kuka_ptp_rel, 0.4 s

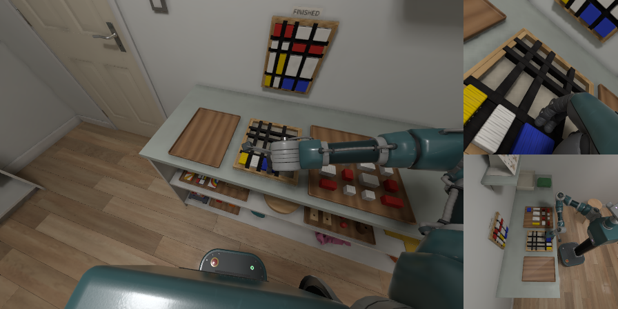R joints 97 45 -118 129 41 -76 109, 462 -101 46, -1 2 -100, 98 -19 -1, 58, tips 14 10 124, 24 83 126, 6 83 125, -10 42 56, -22 42 51. Torso joints 643. Base. Camera 125 5 554, 58 7 -81, 12 -99 0

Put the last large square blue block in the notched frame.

PTP_REL {A1 2.45, A2 4.12, A3 0.79, A4 0.54, A5 2.39, A6 1.37, A7 -4.41}
GRIP(58.1)
SET_thumb({thumb_x 0.9, thumb_y 0.9, thumb_z 0.0})
SET_index({index_x 0.1, index_y -1.1, index_z -1.2})
SET_middle({middle_x 0.0, middle_y -1.1, middle_z 0.3})
SET_ring({ring_x 0.5, ring_y -1.5, ring_z 5.4})
SET_little({little_x 0.6, little_y -4.0, little_z 5.6})
